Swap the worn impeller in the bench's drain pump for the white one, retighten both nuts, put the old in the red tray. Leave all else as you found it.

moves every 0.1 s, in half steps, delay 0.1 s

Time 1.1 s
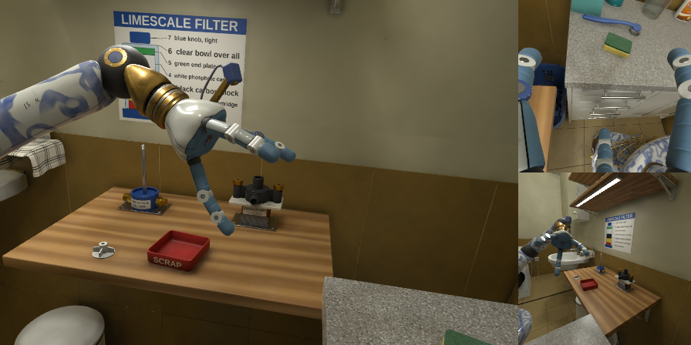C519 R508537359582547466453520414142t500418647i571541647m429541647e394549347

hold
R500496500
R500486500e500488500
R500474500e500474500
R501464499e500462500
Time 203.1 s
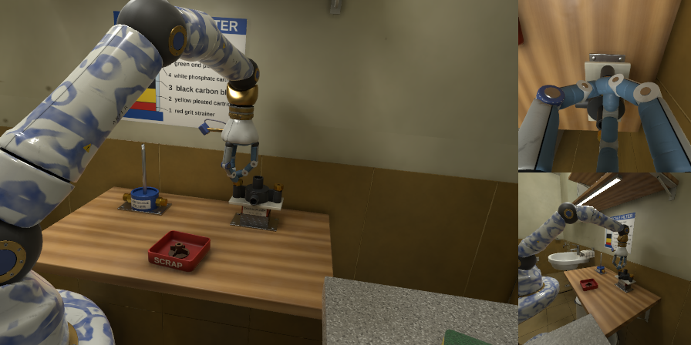C519 R497571458500600500566500575002t500489644i508493641m503505639e466494385

R496510505502530499500t500499502i505511505m488503505
R497510507
Rt500498502i504509504m491502504
Rt500496502i505508504m491503504
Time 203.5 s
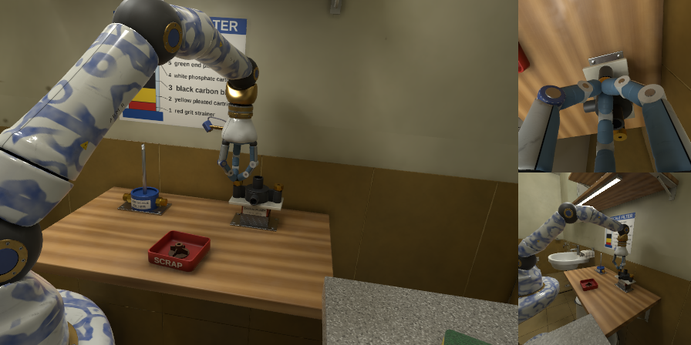C519 R496571459500600500580500560003t500489645i509500643m493505643e464493386

R501502502500500500500i506509505m490503505
Rt500495502i506510505m490504505
Ri506510505m490504505
Rt500501500i506509504
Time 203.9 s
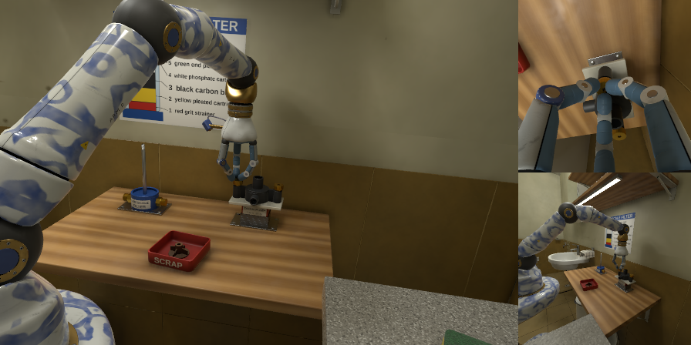C519 R496570459500600501580499559010t500485647i510505645m490506645e464493385

Ri506508504m491504504
R503506498t500498499i511510503m488506503
R506504499498498501500t500493500i515512503m484508503
R508502498498492501500i509505500m483509503
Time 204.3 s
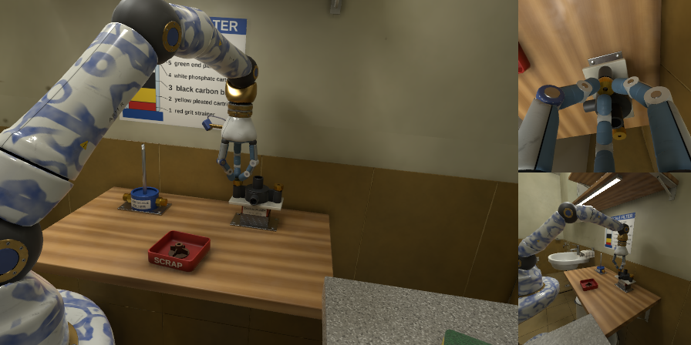C519 R496570459500600501580499560018t500484646i516513648m487507646e464493385

R505498497498478501500i501497498m489507501
R502494499498456501500i497494498m500502499
R503498501498424501500m503502499
R502502499499400503500m504501500
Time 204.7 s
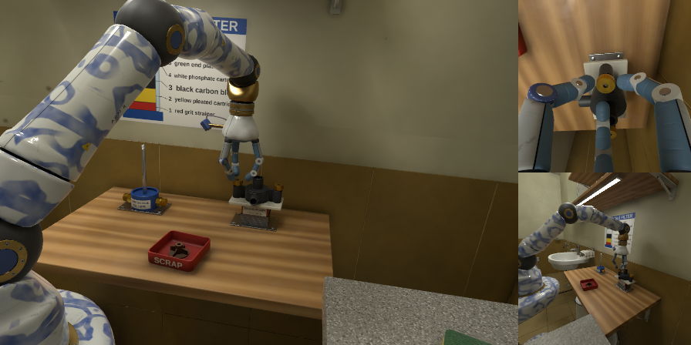C519 R497569459500600499556501583030t500479647i520512647m478511647e465494385

R502502499501392502500m503502500
R500500500501392502500i499500500m503499500
R498500501499392503500
R500500500498392501500
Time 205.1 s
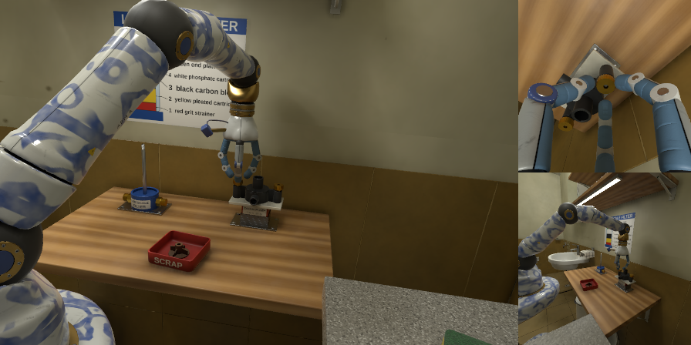C519 R497570459500600500479500598028t500478647i519511647m481512647e469495384

R500500500501392502500m500499500e524508490
R500504500501396502500
R502518499500414500500
R499524498500436500500
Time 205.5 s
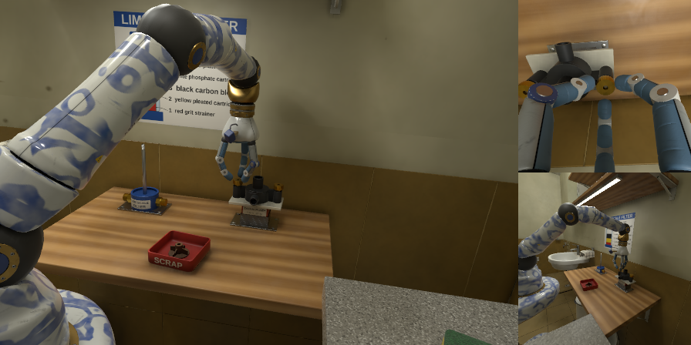C519 R497571458500600500418500558027t500478647i519511647m481511647e474497382

R498516501500466500500
hold
R500500500
hold
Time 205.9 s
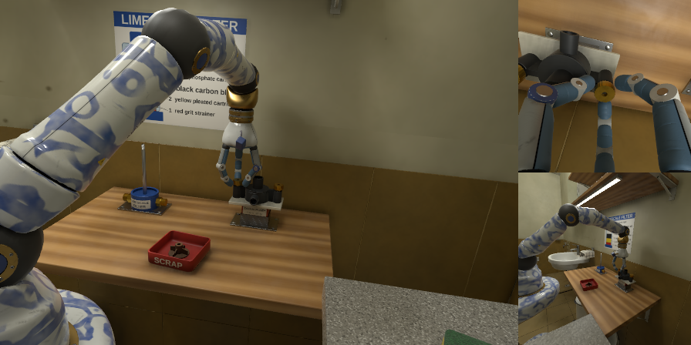C519 R497573459500600500411500545027t500479647i519511647m481511647e474497382

Rt500505500i496497500m504498500
R497496499501502502500t500506500i495497500m505497500
R497492499501504502500t500506500i495497500m505497500
Rt500503498i496498498m504498498
R498496501500502500500t500516491i481489488m521488487
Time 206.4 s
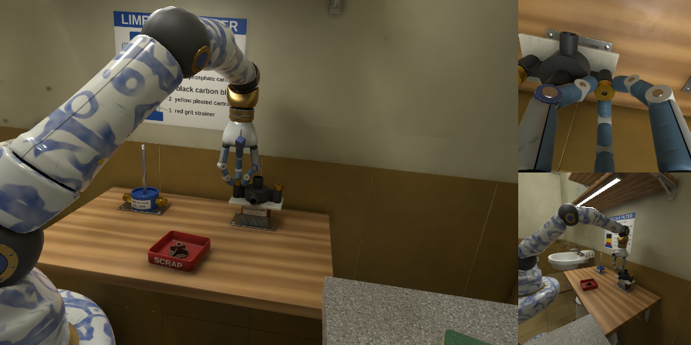C519 R496573458500600500412500547021t500482648i516509648m483510648e474497381

R498498501500502500500t500526484i469482476m532481475
R500498500500506500500t500527484i469483476m532481475
R499496498500516500500t500528483i467482474m533480473
R499496498500532500500t500528482i467482473m533480472
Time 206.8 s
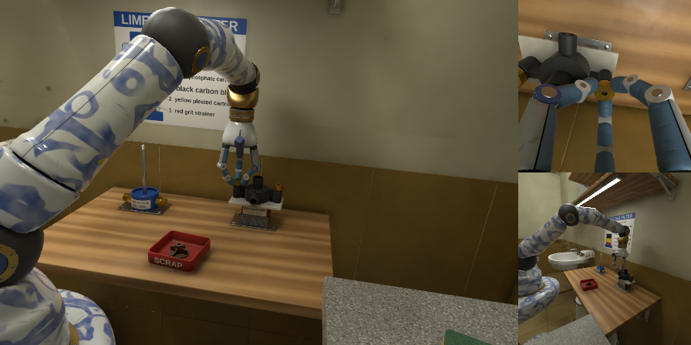C519 R497573459500600500414500552018t500484646i515507646m485510646e474497382

R497496499499560498500m533479472
R497496499499582498500i466484473m532478472
R500496500500586500500t500528481i464486472m531474471
R500494500502582499500t500528482i463490473m529471471
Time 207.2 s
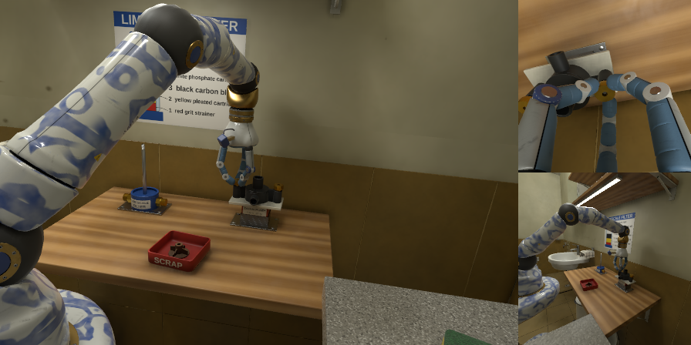C519 R497573458499600500452500588017t500485645i516501645m491516645e471496383

R498494501501580497500t500528482i461492472m526468471
R496494500499572498500i460495472m523465471
R503494501500552500500i465500477m521463472e498500501
R508494502502534499500t500526484i474497482m522472476
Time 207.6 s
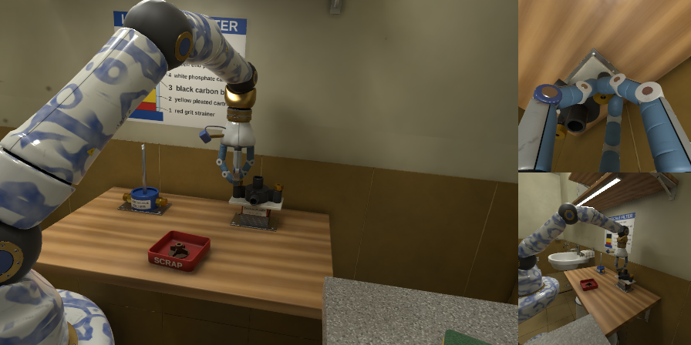C519 R494573458499600499500501600003t500488644i505493639m507506635e468495384

R514496503502528499500t500522487i478497485m508485491
R507502508500524500500t500517491i481499488m506488494
R503506505500524500500t500491504i505514507m481502511
R503508505501532497500t500494504i508510507m483507511
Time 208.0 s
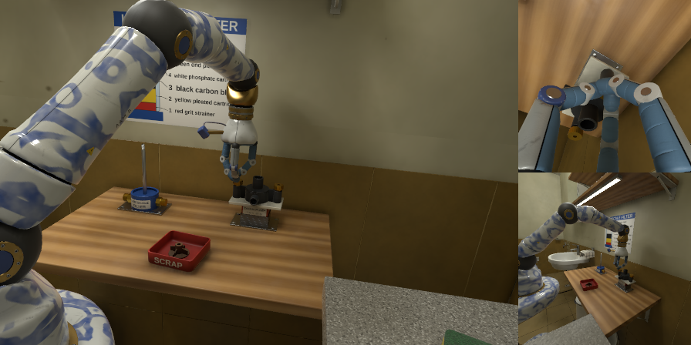C519 R496572458499600499518501598003t500491643i508493640m507505636e468494384

R503508505501530497500m485505508
R501510502500516500500m489502505
Rt500497502i505509505m488502505
Rt500496502i506510506m487502506
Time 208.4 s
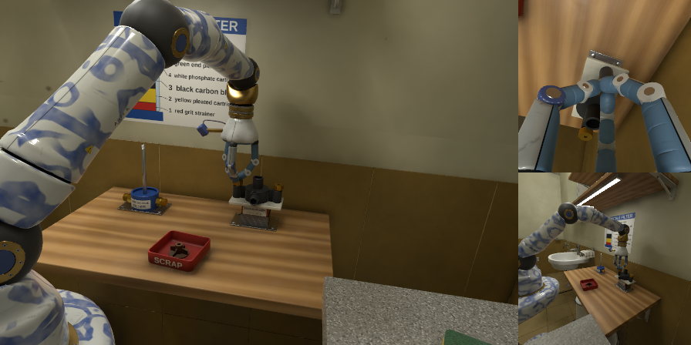C519 R496571458500600500535500594004t500488645i510496643m496506643e467494385

R501500502500500500500i507512506m485502506
Ri507514506m484502506
Ri506514505m486502505
Rt500501500i504514504
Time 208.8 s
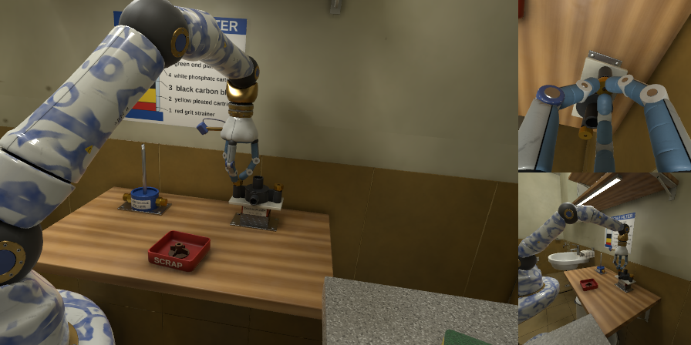C519 R496570459500600500535500594012t500485647i513505646m488506646e466494384

Ri499503500m490503504
Rt500496500i501498498m485506504
R505504497t500493499i503497497m482508503
R508502498497490499500i504498498m481509503
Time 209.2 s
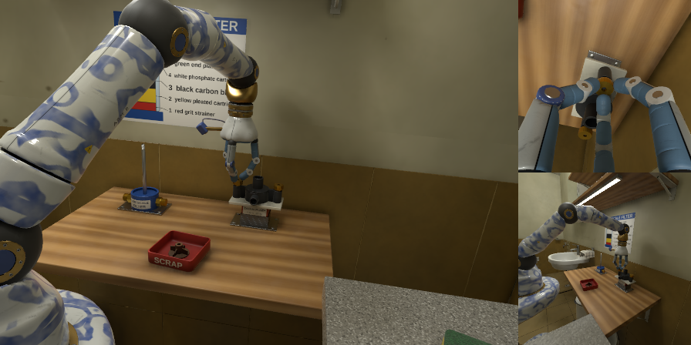C519 R496570459500600500535500594018t500483647i515512648m486506646e466494384

R506500499498476501500m488507502
R502496499500454500500t500499500m499502500
R502498499500428500500m504499499
R500500500499410503500m508498498
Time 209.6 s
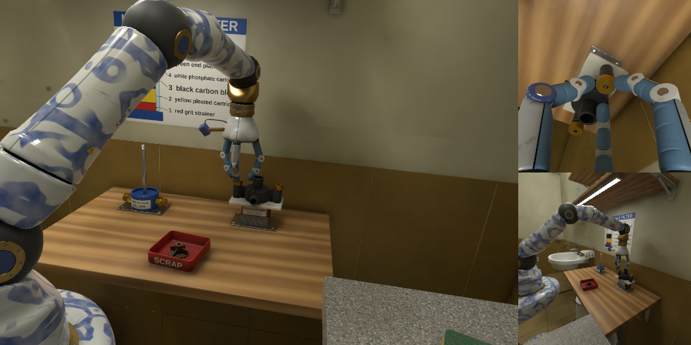C519 R497570458500600500510500599032t500479646i519510646m473513649e467494384

R500500500499404503500m507498498
R500500500501402502500
R500500500500402500500
R500508500500410500500
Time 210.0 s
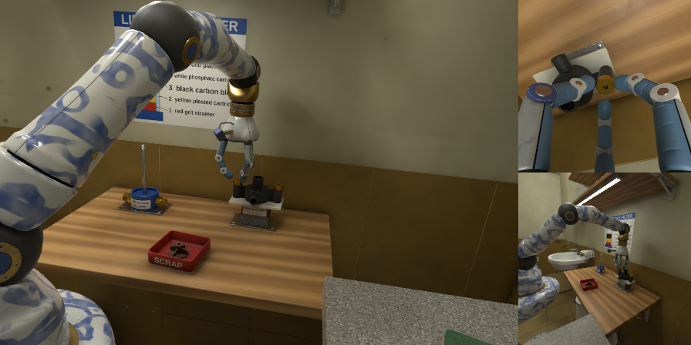C519 R497570459500600500442500581027t500479646i519510646m481511647e471495383

R500520500500426500500
R500524500500450500500e519512496
R500514500500476500500e514508496
R499504498e504502500
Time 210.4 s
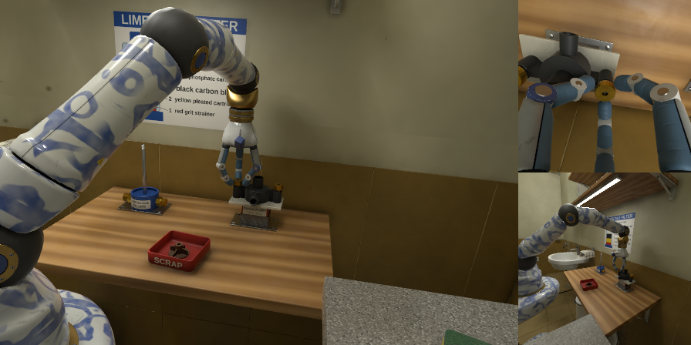C519 R497574459500600500411500545027t500479646i519510646m481511646e475498382

hold
hold
R500496500501502502500t500504500i496498500m504498500
R498492501501504502500
Rt500504500m504498500
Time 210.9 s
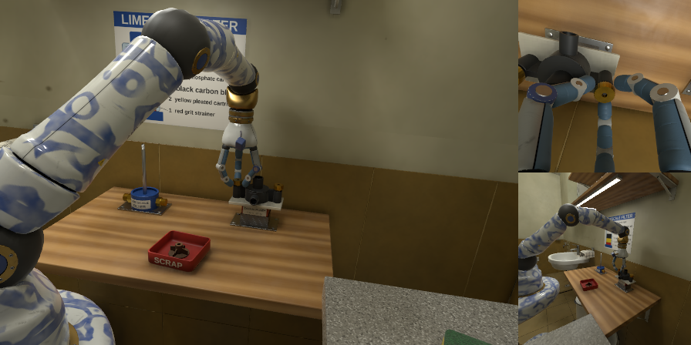C519 R496573459500600500411500546024t500481646i517510646m482510647e475497382

R500498500500502500500t500499500i496498500m500499500
R500498500500502500500t500507497i491495496m509494496
R500498500500504500500t500521489i475486483m525485483
R500500500500514500500t500526484i470483476m532482476
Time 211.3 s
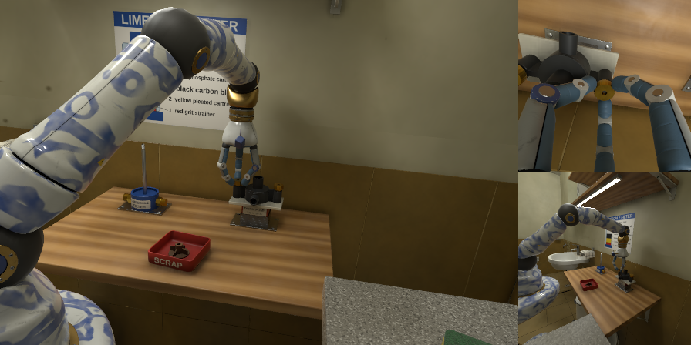C519 R496573459500600500412500547021t500481647i515509647m483510647e474497382

R500498500500528500500t500525485i471484477m530483477
R500498500500554500500t500524486
R500498500499578498500t500527484i467483474m531479474
R497498499499586498500t500529481i462483468m532475470
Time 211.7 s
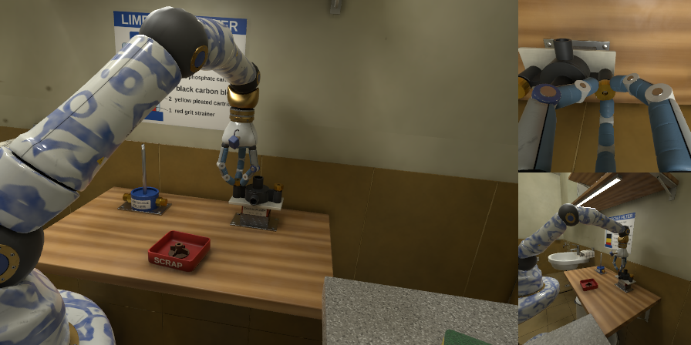C519 R497573459499600500430500571018t500484645i516505646m488513645e472497383

R500496500500584500500t500526483i465489474m527473474
R500496500500580500500t500524485i466494477m522471477
R498496501499574498500i464497478m518468478
R501494502501556497500t501527482i464498476m521464473
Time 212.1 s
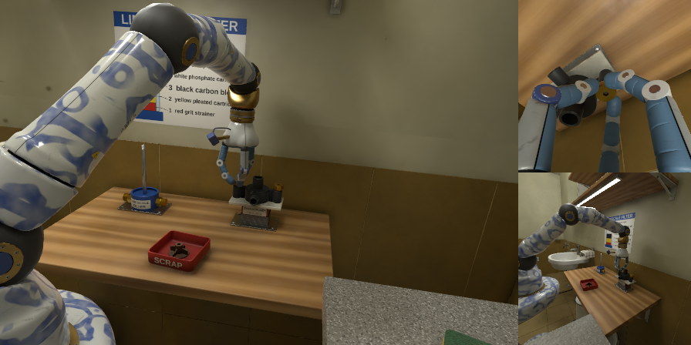C519 R496573458499600499484500599016t500485645i514496643m494518644e469495384

R504494502502536499500t501530479i463500474m523461468
R507494500502528499500i468494473m528469468
R513496499500526500500t500529481i472496478m524471472
R513496506502524499500t500524485i475497481m510485488
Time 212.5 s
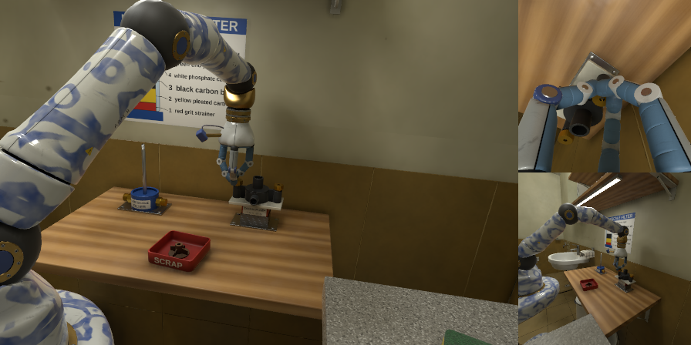C519 R495573458499600499510501600004t500489643i506492639m507505635e467495384

R504506507500528500500t500519489i475498483m508486490
R503506505499546498500t500490505i504515508m481501512
R504508507499550498500t500500501i492508500m491495505
R501510506500528500500t500496503i506510506m484507509
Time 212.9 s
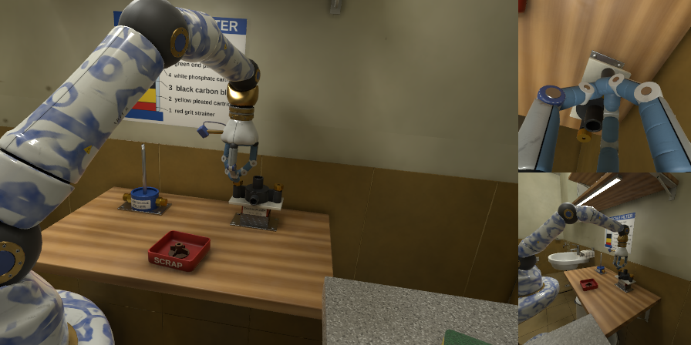C519 R496572458500600499540501592002t500489643i509493641m502504640e466494385

Rm488504506
Rt500498502i505508505
R501502502500500500500t500497502i505508505m488503505
Rt500496503i505509506m487504506
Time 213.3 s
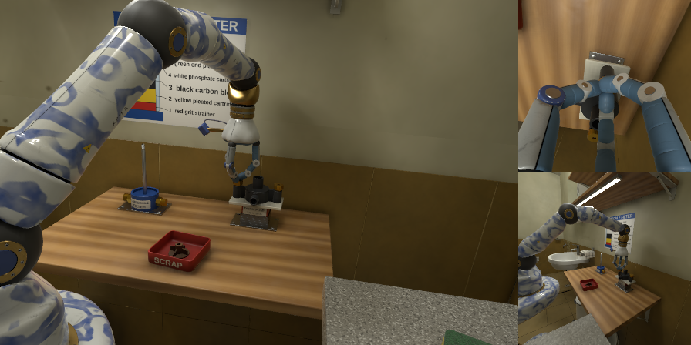C519 R497571458499600500547501588003t500489645i511497643m496505643e465494385

Rt500496502i505510505m488504505
Rt500499501i504511505m489504505
Ri504512505m489504505
R503508501t500497499i508515504m486506504
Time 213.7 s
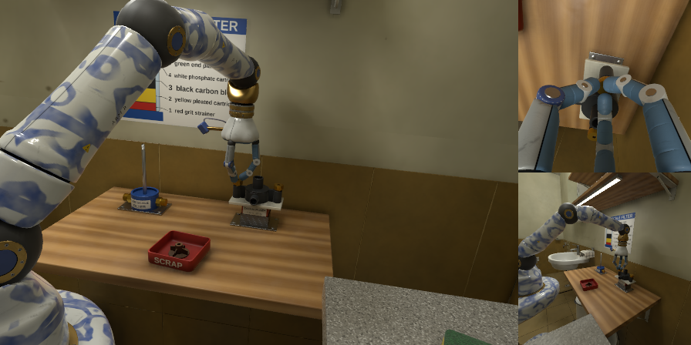C519 R496570458499600500547500588009t500485647i511502645m490506645e465494385

R502506503t500493499i512518503m482508503
R502506503499492498500i513517502m481509503
R502502503499476498500t500496500i513516503m493504501
R502498499500456500500i502499500m497503501
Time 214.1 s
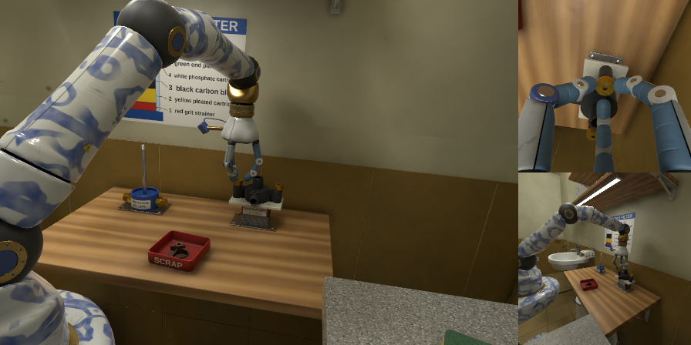C519 R496571459500600500546500589029t500480646i518516648m479510647e465494385

R503500498499426503500i497492499m500501500
R502500499499404503500i495490498m504499499
R500500500501396502500m505498499
R500498500501394502500m505498499
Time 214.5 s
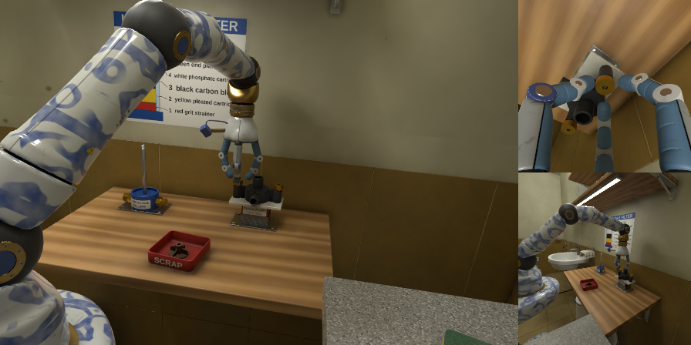C519 R497570459500600500487500599031t500478647i520512647m477513648e468495384

R500500500498394501500
R500506500498398501500
R500518500501414502500
R499524498501438502500
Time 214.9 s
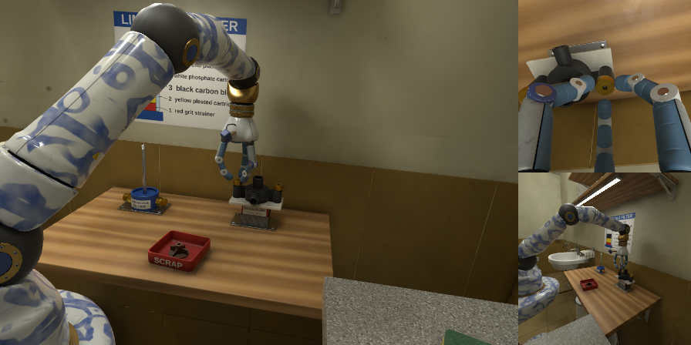C519 R497571459500600499422500563028t500478647i519511646m481511647e472496383

R500516500500468500500
R500506500
hold
hold
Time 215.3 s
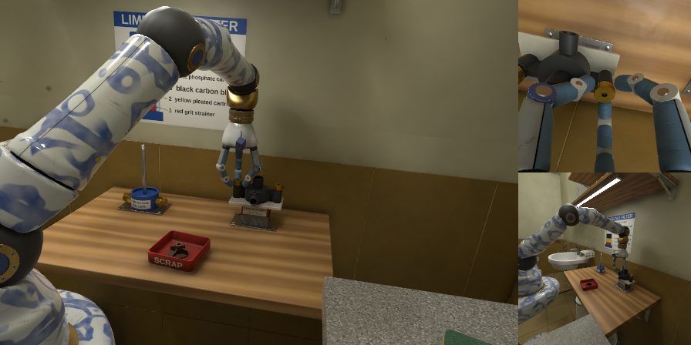C519 R496574459500600500411500545027t500479646i519511646m481511647e473497383

Rt500503500i497498500m504498499
R500500500500504500500t500504500i496498500m505497499
Ri496498500
R500500500500504500500t500499500i496498500m499500500e508504498
Rt500512494i484491491m516491491e509504499
